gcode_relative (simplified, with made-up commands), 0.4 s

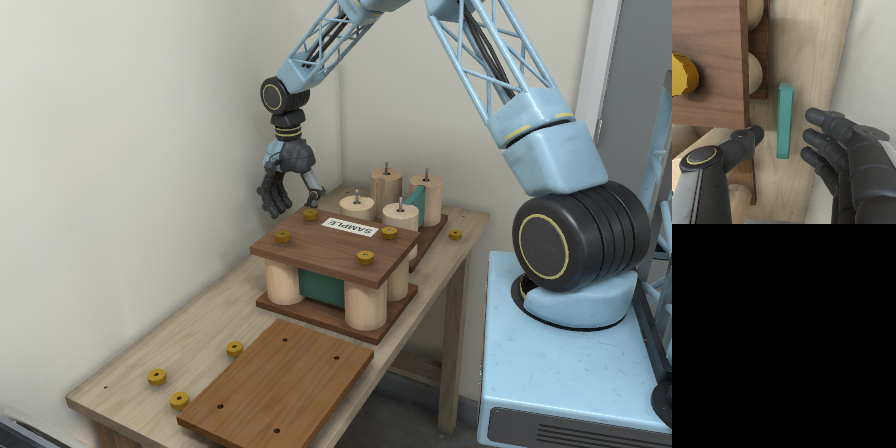R 626 -426 127, -1 0 -100, 97 -23 -1, 52, tips 0 -39 176, 30 36 178, 0 36 178, -30 36 178. Base. Camera 197 785 754, 23 -85 -47, -97 -25 -3

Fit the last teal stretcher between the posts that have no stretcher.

G91 G1 X-0.3 Y-0.4 Z-27.2 A0.0 B0.1 C0.5 S38.1
M100 (thumb) 0.0 5.2 0.1
M100 (index) 0.0 -5.8 0.0
M100 (middle) 0.0 -5.9 0.0
M100 (ring) 0.0 -5.8 0.0
